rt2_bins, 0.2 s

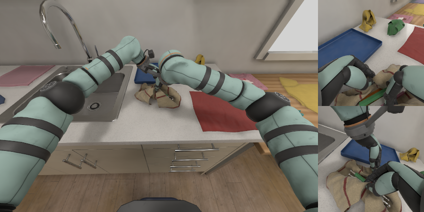R 586 13 984, 6 40 -91, 96 -28 -6, 0, tips 11 40 102, 19 44 105, 3 46 105. L 647 -5 973, -46 -37 -81, -86 41 30, 0, tips 6 -42 101, 17 -38 103, 4 -49 107. Base. Head 0 35. Camera 192 0 1293, 68 0 -73, 0 -100 0

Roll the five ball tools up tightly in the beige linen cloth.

0 127 128 122 132 135 130 255 128 128 128 128 128 128 128 128 128 128 128 128 128 128 128 255 128 128 128 128 128 128 128 128 128 128 128 128 128 128
